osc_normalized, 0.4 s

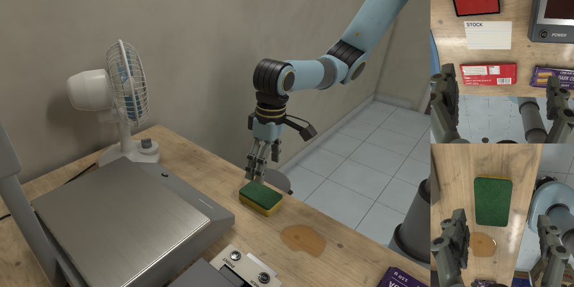R 465 -345 93, 3 2 -100, -99 -12 -3, 86. L 616 241 196, 0 0 -100, 0 -100 0, 104. Camera 952 -29 536, -59 -59 -54, -70 72 -2

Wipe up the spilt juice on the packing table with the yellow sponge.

[0.119, 0.077, -0.071, -0.020, 0.060, -0.157, -0.65, 0.000, 0.000, 0.000, 0.000, 0.000, 0.000, -1.00]
